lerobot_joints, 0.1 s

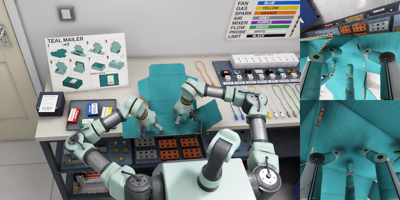R joints 94 19 -95 90 -113 96 132, 521 -31 839, 1 12 -99, 2 99 12, 29, tips 0 -22 146, 20 11 147, -19 11 146. L joints 67 42 -59 118 -127 98 144, 471 100 862, 16 -46 -87, -20 85 -49, 43, tips 0 31 147, 24 -16 147, -26 -15 146. Torso joints 245. Base. Camera -382 265 1977, 68 -10 -73, -10 -99 4
{"right_j1.pos": 93.8, "right_j2.pos": 19.4, "right_j3.pos": -94.9, "right_j4.pos": 89.7, "right_j5.pos": -113.4, "right_j6.pos": 95.7, "right_j7.pos": 132.3, "right_grip.pos": 20, "right_thumb_x.pos": 0.0, "right_thumb_y.pos": -21.8, "right_thumb_z.pos": 145.9, "right_index_x.pos": 19.7, "right_index_y.pos": 11.4, "right_index_z.pos": 146.7, "right_middle_x.pos": -19.5, "right_middle_y.pos": 11.2, "right_middle_z.pos": 146.4, "left_j1.pos": 67.3, "left_j2.pos": 42.2, "left_j3.pos": -58.8, "left_j4.pos": 117.6, "left_j5.pos": -127.4, "left_j6.pos": 98.1, "left_j7.pos": 143.7, "left_grip.pos": 30, "left_thumb_x.pos": 0.0, "left_thumb_y.pos": 30.6, "left_thumb_z.pos": 146.7, "left_index_x.pos": 23.7, "left_index_y.pos": -15.6, "left_index_z.pos": 146.6, "left_middle_x.pos": -25.7, "left_middle_y.pos": -15.5, "left_middle_z.pos": 146.2, "t1.pos": 244.7, "forward.pos": 0.0, "left.pos": 0.0, "turn_left.pos": 0.0}

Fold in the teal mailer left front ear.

{"right_j1.pos": 92.2, "right_j2.pos": 19.7, "right_j3.pos": -94.8, "right_j4.pos": 89.6, "right_j5.pos": -113.6, "right_j6.pos": 94.3, "right_j7.pos": 132.3, "right_grip.pos": 25, "right_thumb_x.pos": 0.0, "right_thumb_y.pos": -31.4, "right_thumb_z.pos": 149.9, "right_index_x.pos": 19.9, "right_index_y.pos": 11.6, "right_index_z.pos": 146.8, "right_middle_x.pos": -20.1, "right_middle_y.pos": 11.6, "right_middle_z.pos": 146.5, "left_j1.pos": 68.9, "left_j2.pos": 40.2, "left_j3.pos": -58.9, "left_j4.pos": 118.7, "left_j5.pos": -128.1, "left_j6.pos": 99.6, "left_j7.pos": 146.3, "left_grip.pos": 32, "left_thumb_x.pos": 0.0, "left_thumb_y.pos": 30.9, "left_thumb_z.pos": 146.9, "left_index_x.pos": 25.9, "left_index_y.pos": -17.1, "left_index_z.pos": 147.6, "left_middle_x.pos": -26.0, "left_middle_y.pos": -15.8, "left_middle_z.pos": 146.5, "t1.pos": 244.3, "forward.pos": 0.2, "left.pos": -0.1, "turn_left.pos": 0.0}
